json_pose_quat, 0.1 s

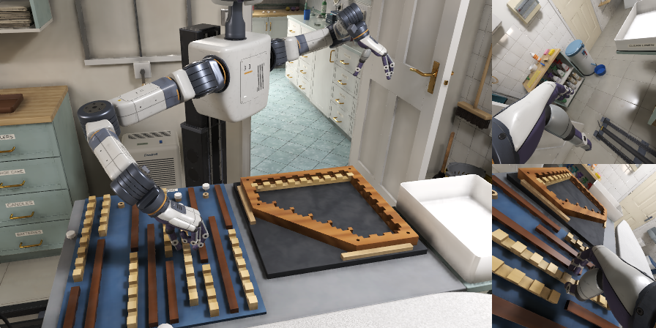R 348 -604 46, 0 0 -100, 67 75 0, 24, tips 15 28 124, 24 66 125, 7 66 125, -10 40 66, -21 39 59. L 450 300 279, 1 0 -100, -96 -30 0, 96, tips 15 12 123, 21 -106 124, 4 -106 125, -13 -107 122, -28 -104 102. Base. Camera 921 -1163 700, -51 72 -48, 81 58 1
{"right": {"position": [0.348, -0.604, 0.046], "rotation": [0.003, 0.356, 0.934, -0.002], "gripper": 0.024, "thumb": [0.015, 0.028, 0.124], "index": [0.024, 0.066, 0.125], "middle": [0.007, 0.066, 0.125], "ring": [-0.010, 0.040, 0.066], "little": [-0.021, 0.039, 0.059]}, "left": {"position": [0.450, 0.300, 0.279], "rotation": [0.001, -0.805, 0.593, -0.003], "gripper": 0.096, "thumb": [0.015, 0.012, 0.123], "index": [0.021, -0.106, 0.124], "middle": [0.004, -0.106, 0.125], "ring": [-0.013, -0.107, 0.122], "little": [-0.028, -0.104, 0.102]}, "base": [0.000, 0.000, 0.000]}

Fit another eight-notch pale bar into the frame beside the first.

{"right": {"position": [0.346, -0.603, 0.031], "rotation": [0.001, 0.356, 0.934, -0.001], "gripper": 0.015, "thumb": [0.015, 0.033, 0.124], "index": [0.024, 0.062, 0.125], "middle": [0.007, 0.061, 0.125]}, "left": {"position": [0.451, 0.300, 0.279]}}
